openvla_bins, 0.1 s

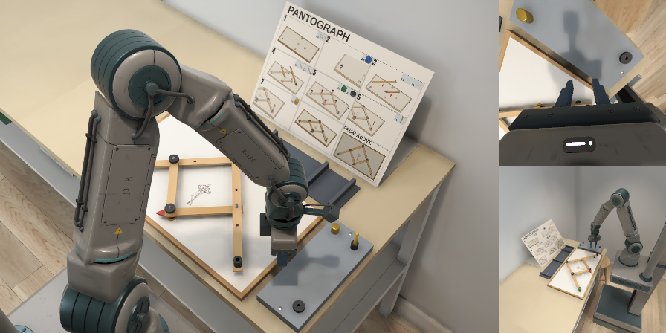R 65 173 1136, 1 65 76, -2 76 -65, 37. Camera 1853, -2 -65 -76

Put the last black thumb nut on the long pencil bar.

134 142 117 128 112 110 92
